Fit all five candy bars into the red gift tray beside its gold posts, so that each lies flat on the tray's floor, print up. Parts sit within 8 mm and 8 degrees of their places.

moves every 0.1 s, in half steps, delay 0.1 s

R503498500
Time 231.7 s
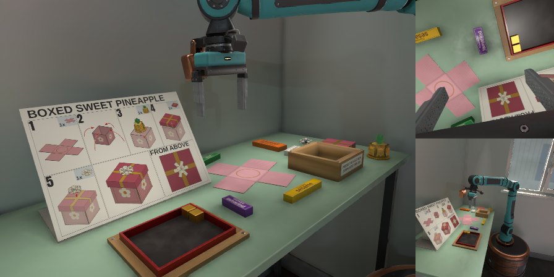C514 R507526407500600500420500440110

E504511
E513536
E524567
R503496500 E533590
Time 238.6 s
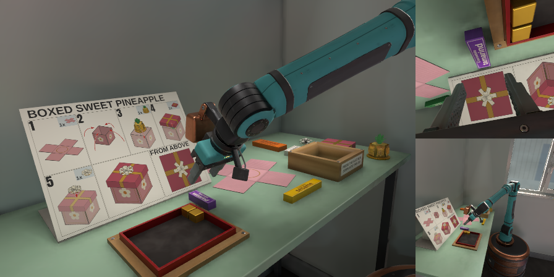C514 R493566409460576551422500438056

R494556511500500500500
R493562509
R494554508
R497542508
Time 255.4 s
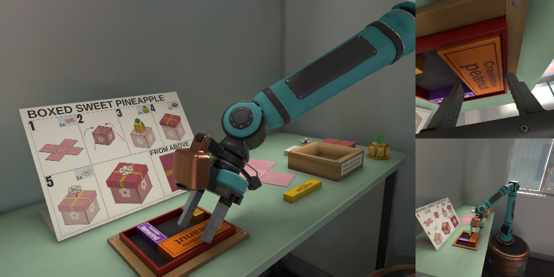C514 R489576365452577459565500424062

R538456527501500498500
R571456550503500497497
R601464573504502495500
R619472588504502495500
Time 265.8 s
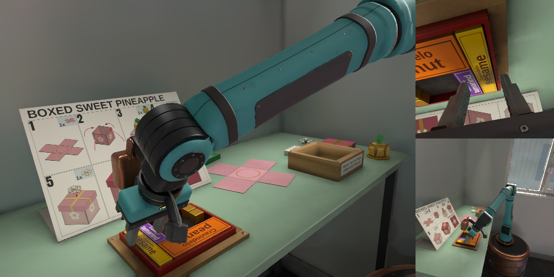C514 R467573363465585541424500435053

R578444590
R594452609500498500519
R601462616500498500500
R604470622500496500519
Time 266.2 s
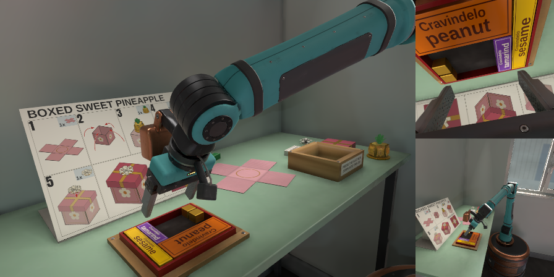C514 R479565377465585540425500434091

R606476622
R607480621
R607484623501498499500
R607486623
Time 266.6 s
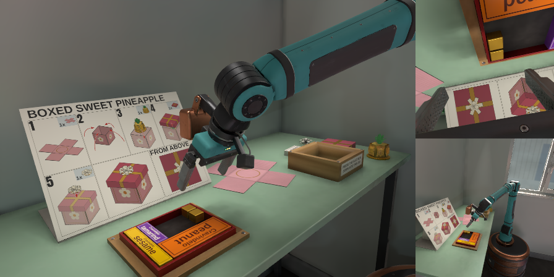C514 R494562395464585539426499433110

R606488624500498500500
R607488623500498500500
R607490623
R606492623503498500500
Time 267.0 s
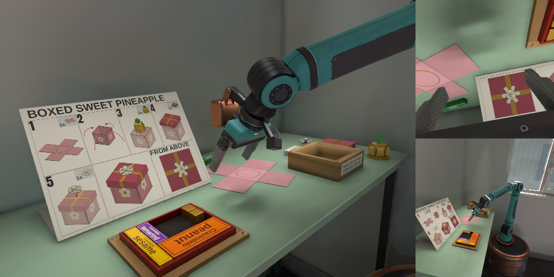C514 R513560418464585538427499432110

R606494624503498500500
R607496623
R606498623500498500500
R606498624500498500500
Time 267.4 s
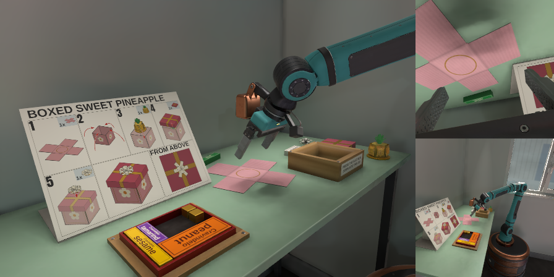C514 R528559436463585538428500431110

R606500624501496499500
R605502624
R604504622
R602506622503498500500
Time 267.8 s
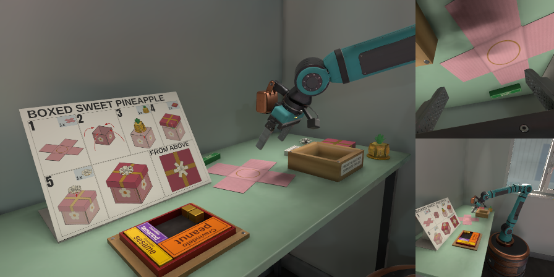C514 R547560459462585537429499429110

R600506620
R600510621
R600512620501498499500
R599516619
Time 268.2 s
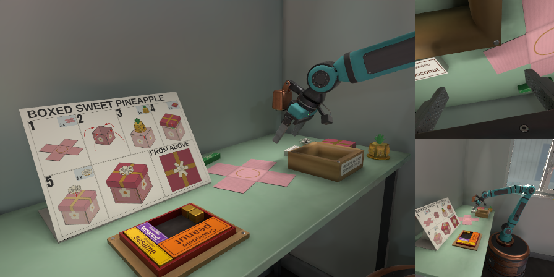C514 R564561479462585537430499428110

R590520610
R577526598
R556528574
R534526550
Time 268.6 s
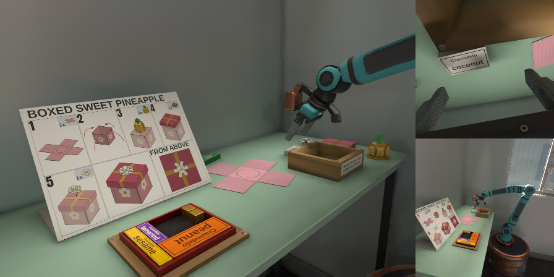C514 R578565496461585536431500428110

R518518527
R507510513500500500500
hold
hold
